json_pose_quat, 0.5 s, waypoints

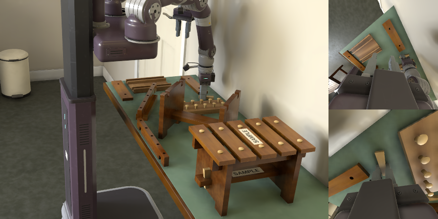R 439 28 13, 0 0 -100, -35 -94 0, 15. L 401 222 255, -1 0 -100, 70 -71 -1, 36. Base. Camera -455 -1730 842, 34 84 -42, 94 -35 5
{"right": {"position": [0.439, 0.028, 0.013], "rotation": [0.002, -0.984, 0.176, 0.000], "gripper": 0.015}, "left": {"position": [0.401, 0.222, 0.255], "rotation": [0.003, -0.926, -0.378, 0.004], "gripper": 0.036}, "base": [0.000, 0.000, 0.000]}

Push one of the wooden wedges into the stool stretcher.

{"right": {"position": [0.439, 0.028, 0.051], "rotation": [0.003, -0.984, 0.176, 0.001], "gripper": 0.000}, "left": {"position": [0.401, 0.222, 0.256]}}
